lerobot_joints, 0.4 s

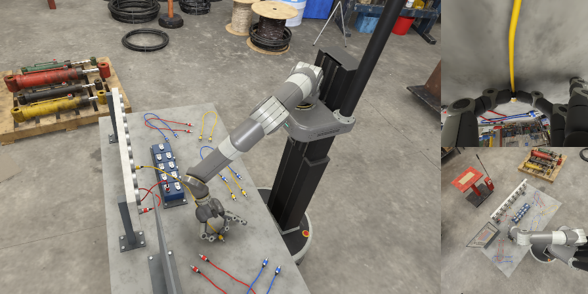R joints -40 77 -30 90 66 73 105, 517 290 852, -24 48 -84, -96 -24 13, 8, tips 0 -18 158, 30 112 167, 0 13 160, -30 113 167. Torso joints 970. Base. Camera 836 868 1989, -32 -65 -69, -93 37 8
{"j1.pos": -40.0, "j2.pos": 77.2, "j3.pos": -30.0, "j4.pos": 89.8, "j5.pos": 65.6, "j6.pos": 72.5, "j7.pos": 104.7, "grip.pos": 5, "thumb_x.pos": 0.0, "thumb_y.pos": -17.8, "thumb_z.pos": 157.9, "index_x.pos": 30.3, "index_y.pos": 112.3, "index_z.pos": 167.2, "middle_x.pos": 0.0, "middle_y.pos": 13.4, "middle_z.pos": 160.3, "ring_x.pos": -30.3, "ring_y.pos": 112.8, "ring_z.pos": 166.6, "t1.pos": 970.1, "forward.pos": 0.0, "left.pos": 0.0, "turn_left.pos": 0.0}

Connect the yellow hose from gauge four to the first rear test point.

{"j1.pos": -41.7, "j2.pos": 72.5, "j3.pos": -32.1, "j4.pos": 93.6, "j5.pos": 63.3, "j6.pos": 74.6, "j7.pos": 104.9, "grip.pos": 0, "thumb_x.pos": 0.0, "thumb_y.pos": -8.6, "thumb_z.pos": 152.1, "index_x.pos": 30.3, "index_y.pos": 99.6, "index_z.pos": 175.2, "middle_x.pos": 0.0, "middle_y.pos": -1.6, "middle_z.pos": 151.5, "ring_x.pos": -30.3, "ring_y.pos": 101.2, "ring_z.pos": 174.1, "t1.pos": 970.1, "forward.pos": -0.1, "left.pos": 0.0, "turn_left.pos": 0.0}
